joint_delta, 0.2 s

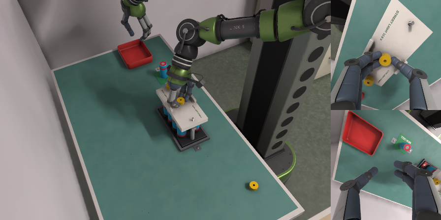R joints 1 -20 103 -36 -62 -115, 363 -285 904, 0 0 -100, -58 82 0, 35, tips 0 -26 145, 12 26 146, -12 26 146. L joints -47 -8 81 -42 -67 -90, 347 34 832, -1 -1 -100, 88 47 -1, 18, tips 0 18 145, 12 -17 146, -12 -17 146. Torso joints 829. Base. Camera 635 618 1557, -24 -60 -76, -90 43 -6

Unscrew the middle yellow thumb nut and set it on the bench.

R501500500500500500501t500500500i500500500m500500500 L504573425562252807485t500490496i500505498m500505498 B500500500
